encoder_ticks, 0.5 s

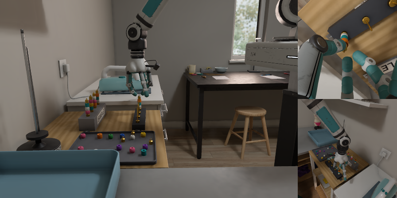R joints 32 44 96 0 40 -24, 539 -294 104, 0 0 -100, 99 -14 0, 18, tips 0 -17 147, 112 -37 130, 10 14 146, -10 14 147, -112 -36 130. Torso joints 748. Base. Camera 632 669 313, -14 -96 -24, -99 15 -2
2409,2547,3145,2053,2499,1778,18,0,-17,147,112,-37,130,10,14,146,-10,14,147,-112,-36,130,748,0,0,2048

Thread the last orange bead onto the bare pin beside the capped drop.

2278,2569,3102,2048,2521,1849,23,0,-19,147,113,-37,129,11,15,146,-11,16,147,-112,-36,129,748,0,0,2048
